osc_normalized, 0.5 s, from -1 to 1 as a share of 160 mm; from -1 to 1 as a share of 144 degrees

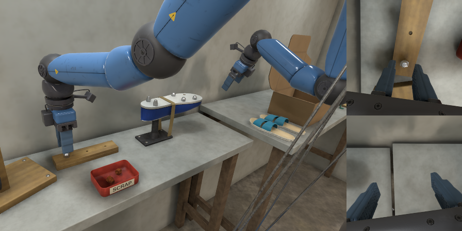R 433 -383 192, 43 -21 -88, -7 -98 20, 94. L 606 293 62, 0 -1 -100, -98 19 0, 33. Camera 36 544 431, 55 -73 -40, -77 -64 10

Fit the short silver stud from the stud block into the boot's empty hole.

[0.000, 0.002, -0.001, 0.000, 0.000, 0.000, -1.00, 0.001, 0.000, -0.064, 0.001, 0.000, -0.003, 0.31]
